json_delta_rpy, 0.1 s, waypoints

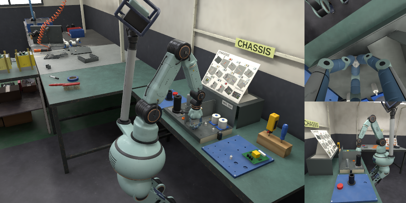R 326 40 47, 1 3 -100, 86 51 3, 5, tips 0 -9 145, 9 6 145, -9 6 145. Base. Camera -564 -1111 961, 40 80 -45, 90 -45 0

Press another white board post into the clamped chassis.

{"arm": {"position": {"x": 0.8, "y": -0.5, "z": 0.4}, "rotation": {"roll": -0.4, "pitch": 0.2, "yaw": -0.5}, "grip": 0.31, "thumb": {"thumb_x": 0.0, "thumb_y": 28.9, "thumb_z": -21.0}, "index": {"index_x": -37.0, "index_y": -22.0, "index_z": -34.9}, "middle": {"middle_x": 35.0, "middle_y": -21.0, "middle_z": -32.9}}, "base": {"forward": 0.5, "left": 0.1, "turn_left": 0.0}}
